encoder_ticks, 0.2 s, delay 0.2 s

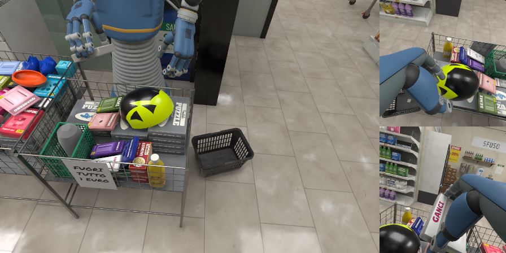R joints 127 7 39 121 19 61 -18, 704 44 1074, 45 36 -82, 89 -8 45, 154, tips 26 -21 195, 37 169 198, 7 164 200, -22 164 194. L joints 143 25 -1 110 1 -8 17, 663 327 1003, -10 -55 -83, -84 -40 37, 74, tips 27 -25 198, 37 -124 200, 7 -124 200, -22 -125 194. Torso joints 311. Camera 1582 468 1644, -64 1 -77, -6 100 6
3495,2133,2488,3425,2265,2738,1848,154,26,-21,195,37,169,198,7,164,200,-22,164,194,3670,2337,2038,3304,2064,1955,2245,74,27,-25,198,37,-124,200,7,-124,200,-22,-125,194,311

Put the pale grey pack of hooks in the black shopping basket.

3487,2139,2494,3427,2241,2745,1861,147,25,6,202,37,153,203,7,156,200,-22,159,195,3677,2320,2085,3282,2187,1864,2375,61,27,-31,197,37,-120,199,7,-121,199,-22,-123,194,311
